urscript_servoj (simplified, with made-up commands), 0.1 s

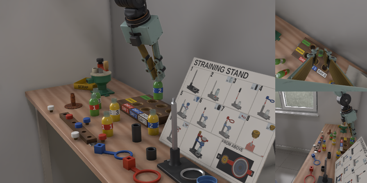R joints -26 59 86 3 10 -4, 957 455 165, 38 19 -91, 45 -89 -1, 21. Torso joints 260. Base. Camera 230 -920 554, 40 87 -28, 90 -43 -5
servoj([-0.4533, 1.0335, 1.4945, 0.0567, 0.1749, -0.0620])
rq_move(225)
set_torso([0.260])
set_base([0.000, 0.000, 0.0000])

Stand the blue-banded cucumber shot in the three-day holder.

servoj([-0.4507, 1.0600, 1.4806, 0.0176, 0.1412, -0.0216])
rq_move(255)
set_base([0.000, 0.000, 0.0002])
